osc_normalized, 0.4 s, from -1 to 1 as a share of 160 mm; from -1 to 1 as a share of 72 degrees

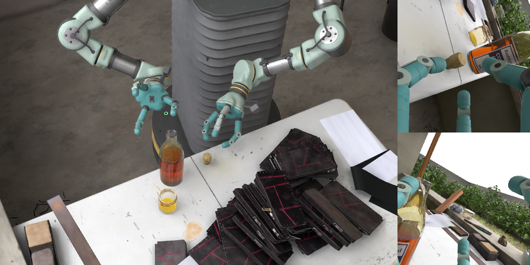R 450 -387 200, 86 -30 41, -31 -95 -4, 116, tips 0 -66 146, 57 33 147, -57 33 147. L 481 -194 54, 71 -66 -26, 19 -18 96, 50, tips 0 33 146, 29 -16 147, -28 -16 147. Camera 1498 -612 1491, -58 21 -79, 30 95 3

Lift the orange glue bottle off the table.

[-0.003, 0.201, -0.397, 0.049, 0.188, 0.000, -0.64, 0.000, 0.000, 0.000, 0.000, 0.000, 0.000, 0.000, 0.000, 0.000, 0.000, 0.000, 0.000, 0.000, 0.000, 0.000, 0.29, 0.000, 0.000, 0.000, 0.000, 0.000, 0.000, 0.000, 0.000, 0.000]
